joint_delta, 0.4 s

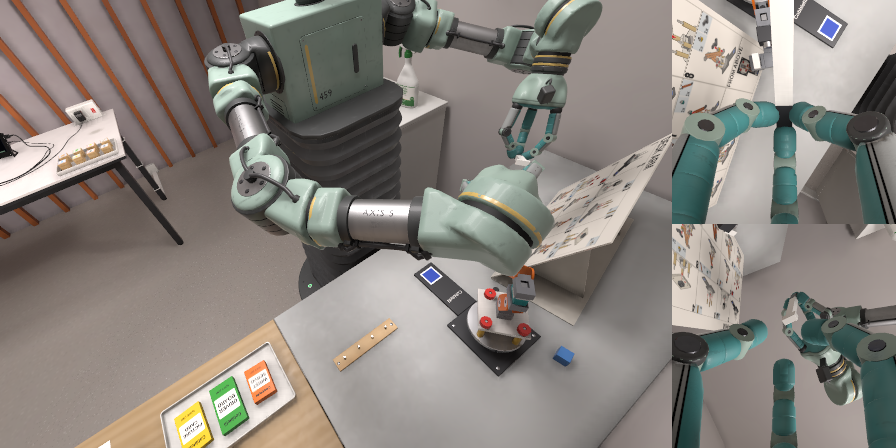R joints 80 19 -66 57 -85 107 40, 555 5 376, -36 78 -51, -64 20 75, 30, tips 0 -23 147, 20 12 147, -20 11 147. L joints 59 48 -41 118 125 -119 161, 468 199 310, 17 -37 -91, -51 -83 24, 9, tips 0 13 146, 11 -6 145, -10 -5 146. Torso joints 441. Base. Camera 737 -382 725, -63 30 -72, 55 82 -14

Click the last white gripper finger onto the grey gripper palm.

R498495504497502493507499t500500500i500500500m500500500 L499393505449429505465491t501490495i489508493m509506495 B500500500
